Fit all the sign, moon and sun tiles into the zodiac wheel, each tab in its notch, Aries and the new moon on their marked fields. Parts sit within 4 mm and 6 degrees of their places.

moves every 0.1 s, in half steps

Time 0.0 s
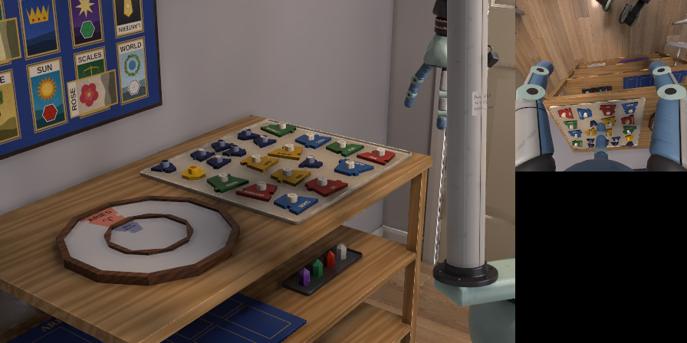C521 R587611618500600499403500476142t500418647i571541647m429541647e610500548

hold
R500494500
R499478503e500480500
R499460503e498460501
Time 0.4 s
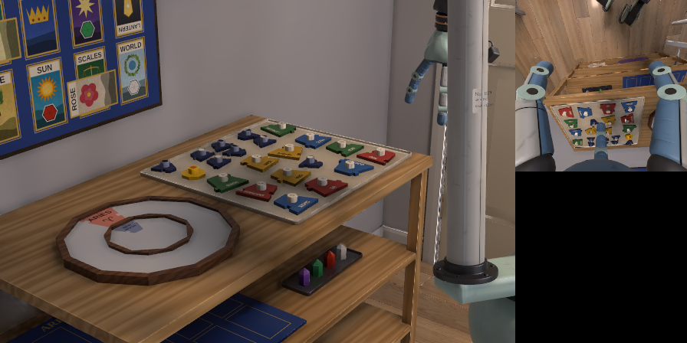C521 R587607618500600500403500476142t500418647i571541647m429541647e610499548

R499450506e500448500
R498450504500500500500e500450500
R500452500e500450500
R501466497e497452507
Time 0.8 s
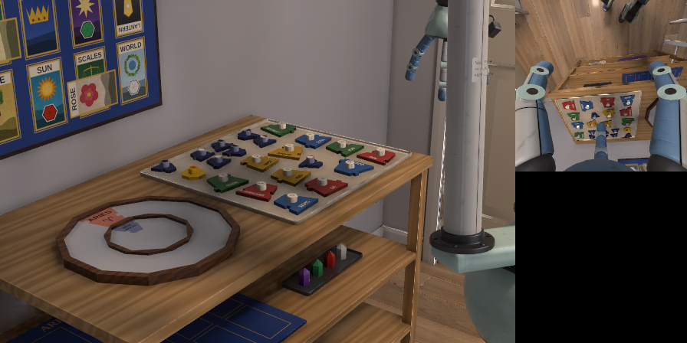C521 R587596618500600500403500476142t500418647i571541647m429541647e610488548

R501484497e495458515
R501498497
hold
hold
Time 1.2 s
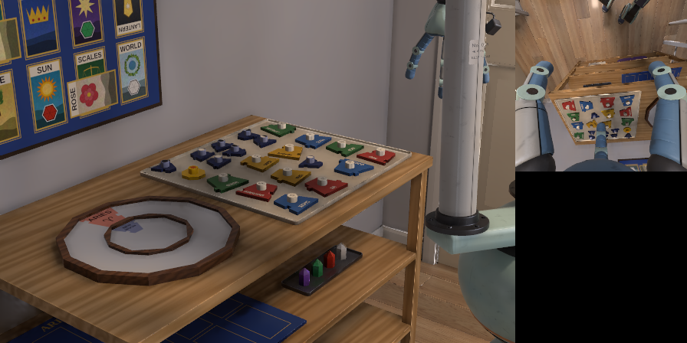C521 R587596618500600499403500476142t500418647i571541647m429541647e609483550

R501492494500500500500
hold
R499500506 B501500502
B506501510
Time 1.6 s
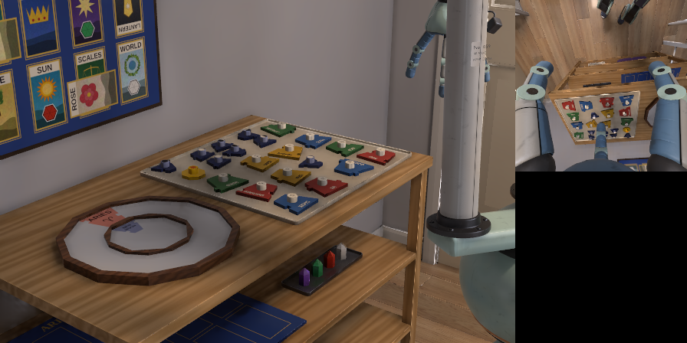C521 R587595618500600499403500476142t500418647i571541647m429541647e609483550

B513502522
B520503535
B526504547
B532505557
